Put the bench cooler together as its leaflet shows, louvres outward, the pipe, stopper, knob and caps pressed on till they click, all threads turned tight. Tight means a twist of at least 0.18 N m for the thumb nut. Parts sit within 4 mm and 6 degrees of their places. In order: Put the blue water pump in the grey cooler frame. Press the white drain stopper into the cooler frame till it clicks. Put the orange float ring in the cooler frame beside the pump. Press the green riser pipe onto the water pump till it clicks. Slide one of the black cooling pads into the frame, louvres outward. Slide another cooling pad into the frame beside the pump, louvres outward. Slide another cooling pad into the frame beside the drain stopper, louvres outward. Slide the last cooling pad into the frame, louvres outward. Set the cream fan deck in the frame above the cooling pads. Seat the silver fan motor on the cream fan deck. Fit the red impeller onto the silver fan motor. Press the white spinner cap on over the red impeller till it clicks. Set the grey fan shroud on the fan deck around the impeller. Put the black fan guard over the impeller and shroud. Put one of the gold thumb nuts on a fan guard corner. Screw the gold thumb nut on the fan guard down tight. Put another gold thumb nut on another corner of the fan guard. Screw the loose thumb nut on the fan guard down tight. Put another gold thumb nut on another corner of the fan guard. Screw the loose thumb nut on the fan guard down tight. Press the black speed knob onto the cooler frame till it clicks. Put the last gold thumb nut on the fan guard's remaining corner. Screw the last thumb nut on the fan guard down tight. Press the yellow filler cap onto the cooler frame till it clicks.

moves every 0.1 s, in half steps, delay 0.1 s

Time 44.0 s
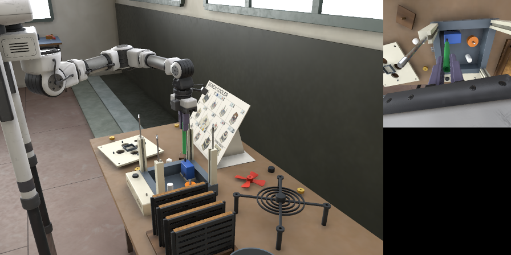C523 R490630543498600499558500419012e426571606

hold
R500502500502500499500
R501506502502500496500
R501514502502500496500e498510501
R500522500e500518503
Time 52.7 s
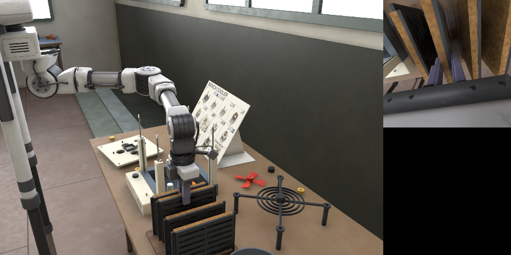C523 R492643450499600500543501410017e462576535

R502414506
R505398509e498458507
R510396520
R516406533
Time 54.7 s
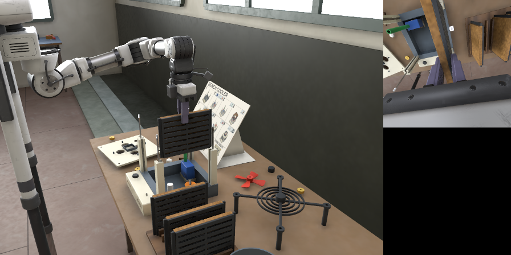C523 R491603500499600500543500410017e449560578

R502508499
R502514499
R500518500
R500518500
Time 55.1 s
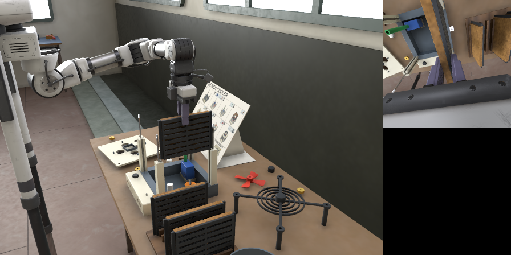C523 R491606499499600500543500410017e449561578

R500522500
R500530500
R500548500
R500564500
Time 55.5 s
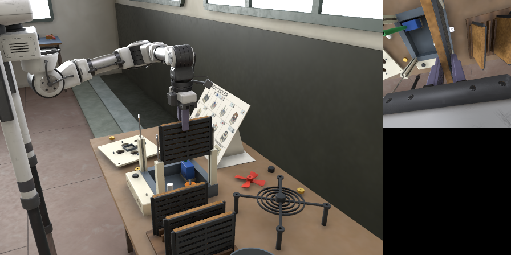C523 R491612500499600500543500410017e449564578

R500574500
R498576501
R500576500
R500574500
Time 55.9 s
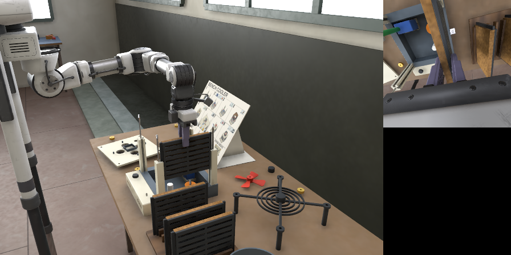C523 R491628499499600500543500410017e450571579

R500568500
R500558500
R500540500
R500524500e499518498
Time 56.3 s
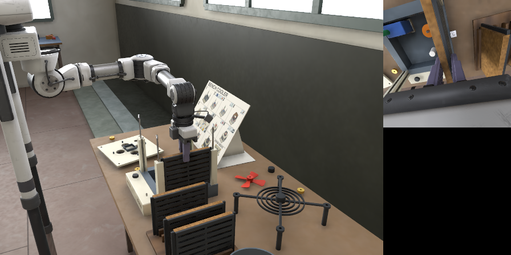C523 R491640499499600500543500410017e450577579

Re500512500
R498504501
hold
hold
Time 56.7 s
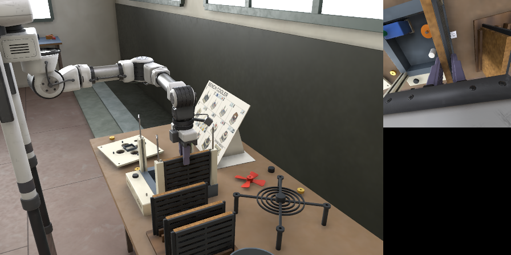C523 R491641499499600499543500410017e450579580

R500504500501500502510
hold
hold
hold
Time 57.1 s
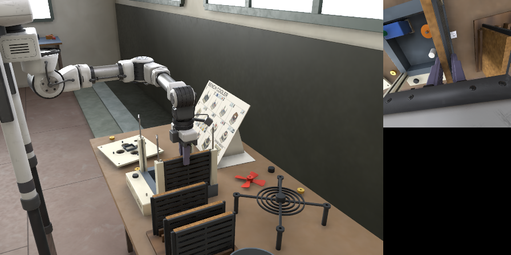C523 R491641499499600500543500410017e450578579

hold
hold
R499496498
R500486500
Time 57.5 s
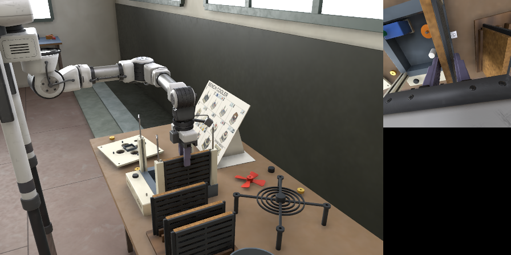C523 R491642499499600500543500410027e450579579

R500474500
R502462499500504500500
R503456495500510500500
R509464483500522500500
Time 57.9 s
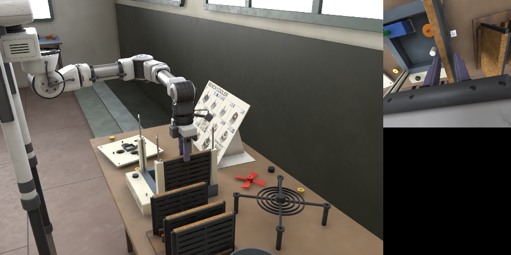C523 R491635499499600500540500408027e450575579

R518476471500536500500
R525486460500550500500
R528490455500562500500
R525492455500568500500
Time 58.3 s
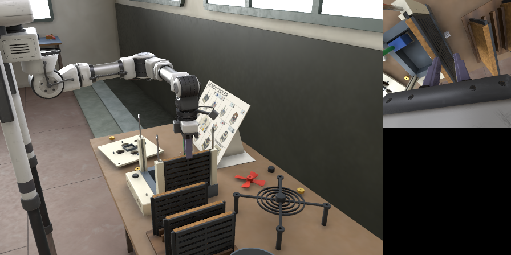C523 R496631492498600500508500400027e454573571

R522494457499568498500
R519494460499568498500
R517494461500568500500
R516492462500568500500
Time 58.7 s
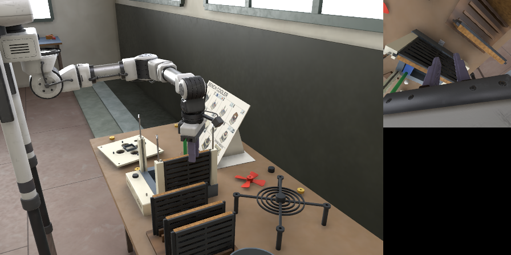C523 R500630483499600500460499408027e457573562

R514494463500568500500
R512494463500570500500
R512494463500570500500
R509494463500568500500
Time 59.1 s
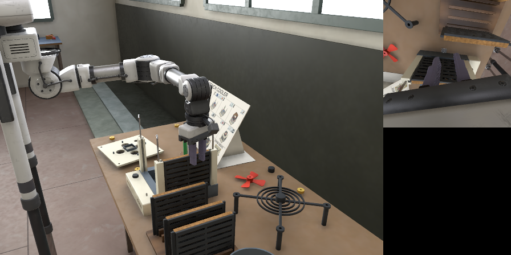C523 R503628476498600500422499438027e460572554

R509494463499568498503
R506496462499568498500
R506498462500568500504
R502500460500568500500
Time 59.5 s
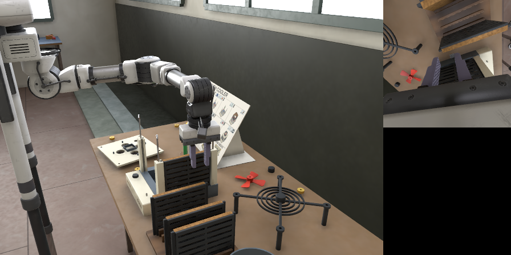C523 R504628468499600500402499482031e461572546

R502502460500568500500
R499502460500568500500
R498504458500568500500
R497506457500568500503
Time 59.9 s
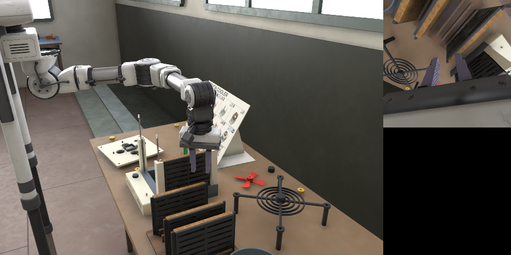C523 R504628460499600500405499530031e462572538

R497506457500568500500
R494508454500570500500
R494510451500568500500
R494512447500566500500
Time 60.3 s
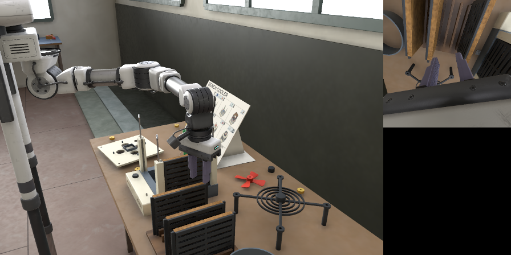C523 R503630450498600500430499571034e461573529

R494514447500560500500
R494520454500544500500
R494524464500526500500
R497526480
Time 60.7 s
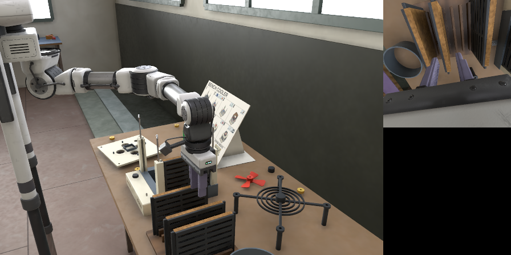C523 R502634441498600501456499590034e460575520

R498524491
hold
R500506500
hold
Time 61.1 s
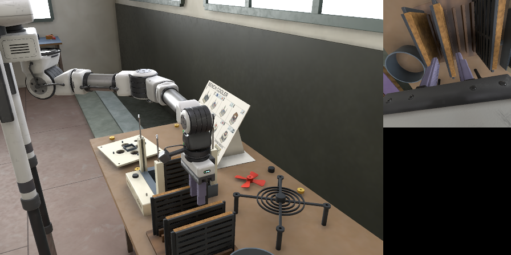C523 R502637440498600500457499590034e460577519

hold
R500514500500502500500
R500530500
R500550500
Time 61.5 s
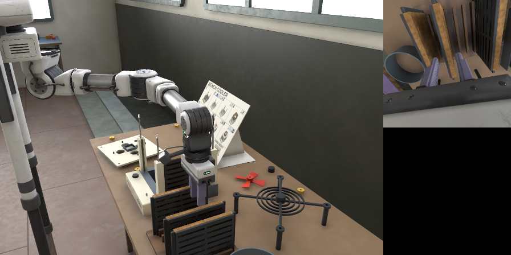C523 R502640440498600500458499591034e460578519

R500560500
R500554500
R500540500499500498474
R500520500
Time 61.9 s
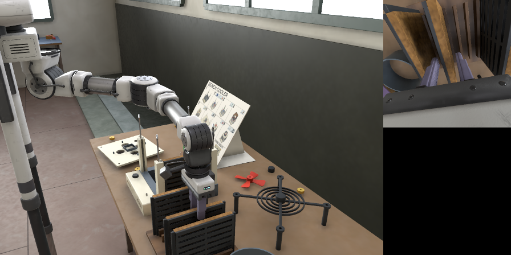C523 R501650440499600500458499591034e460583519

R500506500500500500500
hold
hold
R500500500
